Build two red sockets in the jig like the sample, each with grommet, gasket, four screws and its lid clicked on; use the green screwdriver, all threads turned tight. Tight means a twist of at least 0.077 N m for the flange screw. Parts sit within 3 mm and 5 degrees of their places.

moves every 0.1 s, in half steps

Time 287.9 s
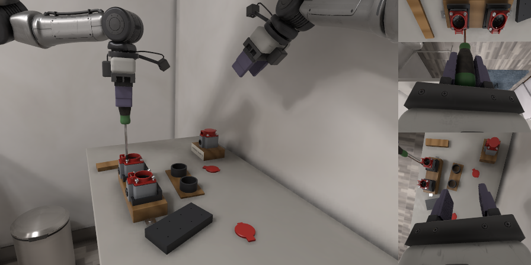C517 R528508412452574547570499572050e568479311 L453531405496600499514500401029e375483422

L500508502500622498500
L500508502500620498500e519474556
L502508500502622498500
L502508500502624498500
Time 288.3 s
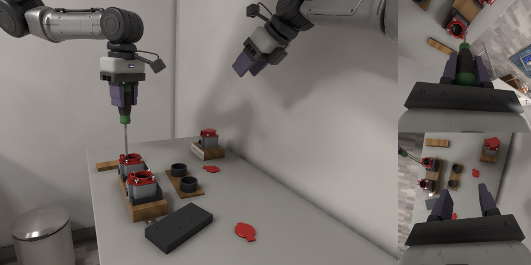C517 R528508412452574547570499572050e568479311 L453531405497600502433500425029e379477435

L502508500500626498500
L502508502500626498500
L502508500500626498500
L502508500500626498500
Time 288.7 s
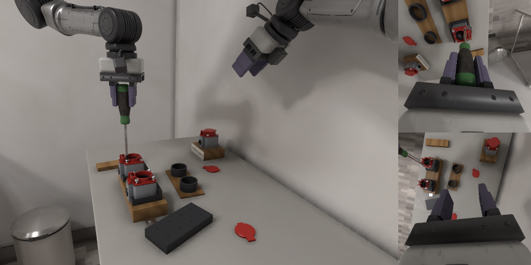C517 R528508412452574547570499572050e568479311 L453532405500600503400500506029e386470448

L502508498500626498500e558454560
L502508498500626498500
L502508498500626500500
L502508498500620500500
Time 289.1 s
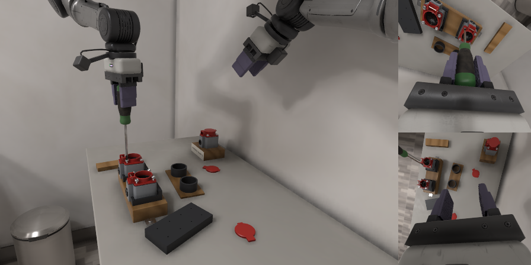C517 R528508413452574547570499572050e568479311 L453532405502600502443500582029e399459460

L500502500500576498500
L500494500500522498500e492496501
L500490500500456498500e443532470
L498490500500406500500e426548453
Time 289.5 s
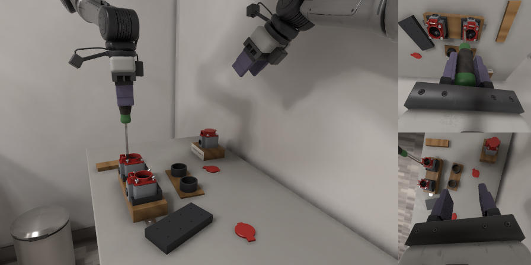C517 R528508412452574547570499572050e568479311 L454530405503600501460500592029e400458462

L498496500500382500500
L498498500500378500500
L498500500500376500500
L498500500500376500500
